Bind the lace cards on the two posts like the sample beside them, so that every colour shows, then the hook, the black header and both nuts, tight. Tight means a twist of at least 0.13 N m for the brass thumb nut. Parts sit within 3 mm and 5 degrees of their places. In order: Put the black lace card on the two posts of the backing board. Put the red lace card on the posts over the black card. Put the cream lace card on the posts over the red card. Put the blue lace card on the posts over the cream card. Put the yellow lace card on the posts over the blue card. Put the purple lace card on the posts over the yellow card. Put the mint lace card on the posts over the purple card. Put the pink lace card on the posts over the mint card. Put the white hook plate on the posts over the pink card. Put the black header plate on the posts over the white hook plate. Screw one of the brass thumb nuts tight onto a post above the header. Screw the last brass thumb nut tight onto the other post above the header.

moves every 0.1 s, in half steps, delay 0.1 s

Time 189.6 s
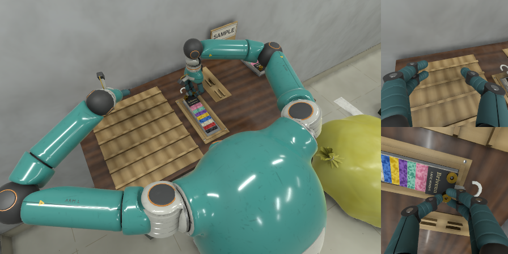C556 R499689425500600500443500582005t500489645i512511646m488511646e573643430 L425656396481564574597500524063t500541646i512460647m488460646e400626287

R498498499500610500500t500523488i500482492
R497500500502610501500
R497500500500610500500
R497498500500610500500t500524486i500481491m500479490
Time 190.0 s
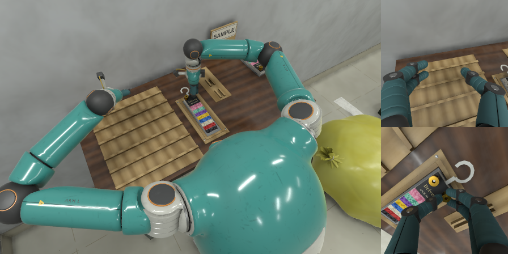C556 R499689425500600500522500598005t500489645i512511646m488511646e573643430 L425656396481564574597500524063t500541646i512460647m488460646e400626287

R497500500501610498500t500525485i500480490m500478490
R497500500501606498500
R500500500500592500500
R500500500500576500500
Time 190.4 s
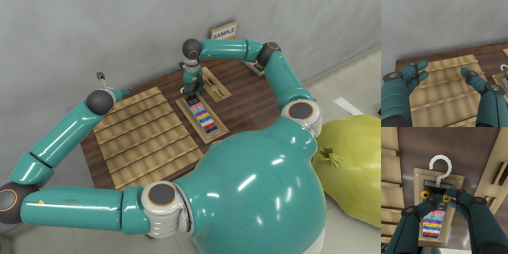C556 R498689426500600500584500555004t500489644i512511646m488511646e572643430 L425656396481564574597500524063t500541646i512460647m488460646e400626287

R500500500500566500500
R500500500500564500500
R500500500500564500500
R501500498500564500500
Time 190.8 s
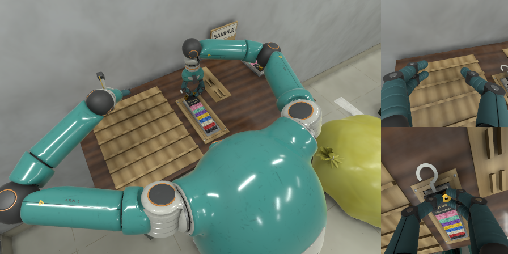C556 R498689426500600500600500509004t500489644i512511646m488511646e572643430 L425656396481564574597500524063t500541646i512460647m488460646e400626287

R501500498500564500500
R501500498500564500500
R501500498500564500500
R503500500500566500500
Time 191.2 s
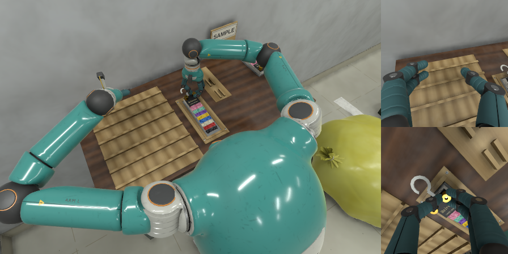C556 R498689426500600500592500461004t500489644i512511646m488511646e572644430 L425656396481564574597500524063t500541646i512460647m488460646e400626287

R503500500500566500500
R503500500500564500500
R501500498500564500500
R502500497501564498500
